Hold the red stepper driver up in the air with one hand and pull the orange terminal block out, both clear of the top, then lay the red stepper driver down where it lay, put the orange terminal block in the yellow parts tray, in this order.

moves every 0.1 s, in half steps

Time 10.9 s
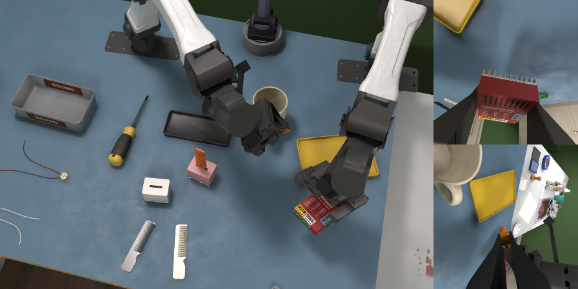C561 R527752403579561498560423520012 L549771365464588469562498422066

L488584445
L493580473491494504500
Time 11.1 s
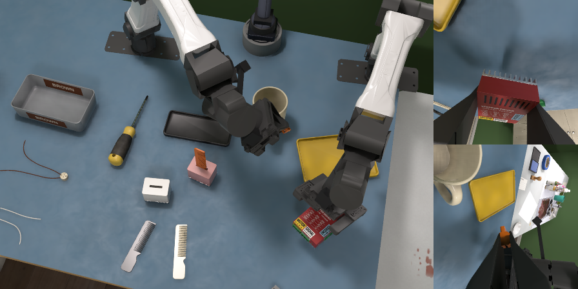C561 R527752403579561498560423520012 L549779362464588468564498424066

L495572489495498503500
L498554494497498503500
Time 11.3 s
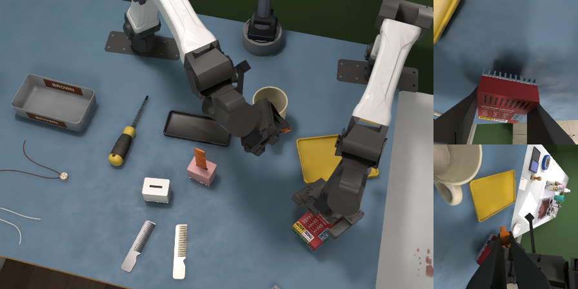C561 R527752403579561498560423520012 L549784363465588468565498424066

L499540496497498503500
L496524493
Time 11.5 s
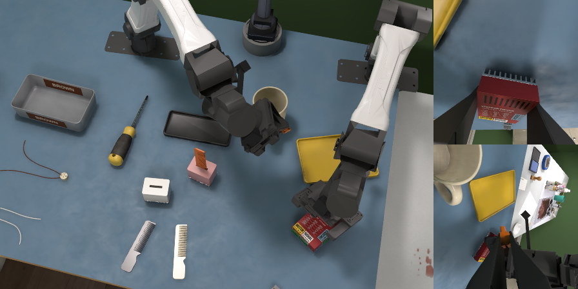C561 R527752403579561498560423520012 L550788364465589469565499424066

hold
L498506492
